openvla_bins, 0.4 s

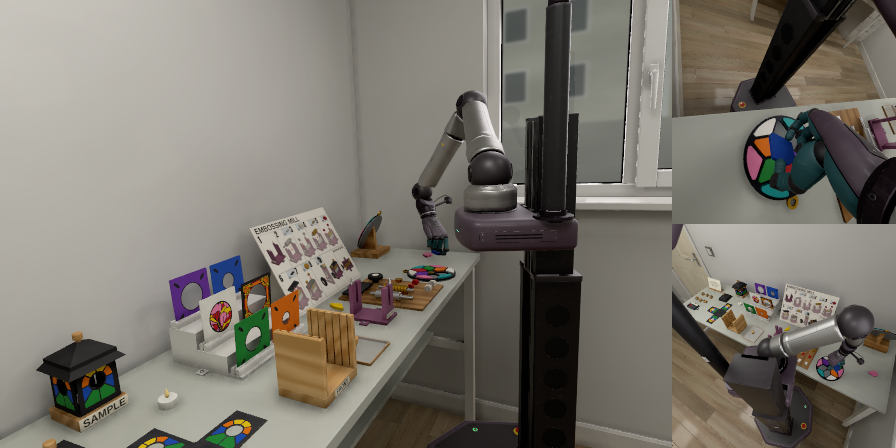R 378 108 1587, 2 92 40, 33 38 -87, 20, tips 17 22 107, 17 69 108, 6 45 63, -10 43 56, -22 41 51. Base. Camera 485, -6 -98 -18

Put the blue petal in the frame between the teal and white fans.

131 161 111 112 176 140 12 128 128 128 128 128 128 128 128 128 128 128 128 128 128 128 128 128 128
